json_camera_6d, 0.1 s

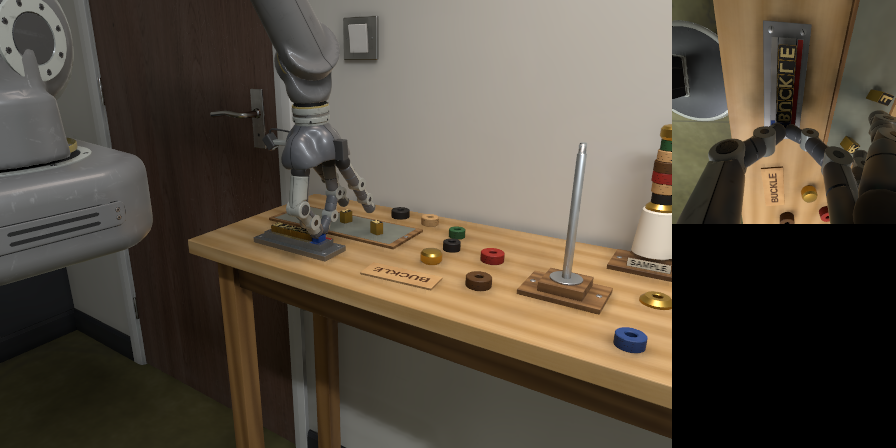R -29 0 918, 6 93 37, 60 -33 73, 0, tips 0 -10 174, 30 113 166, 0 11 178, -30 111 168. Camera 348, -2 -95 -32
{"arm": {"position": [-0.029, 0.000, 0.918], "rotation": [-0.800, -0.176, 0.573, 0.597, -0.325, 0.733], "gripper": 0.000, "thumb": [0.000, -0.010, 0.174], "index": [0.030, 0.113, 0.166], "middle": [0.000, 0.011, 0.178], "ring": [-0.030, 0.111, 0.168]}}

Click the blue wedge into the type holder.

{"arm": {"position": [-0.029, 0.002, 0.918], "rotation": [-0.800, -0.177, 0.573, 0.597, -0.325, 0.734], "gripper": 0.000, "thumb": [0.000, -0.004, 0.172], "index": [0.030, 0.105, 0.171], "middle": [0.000, -0.001, 0.173], "ring": [-0.030, 0.106, 0.171]}}
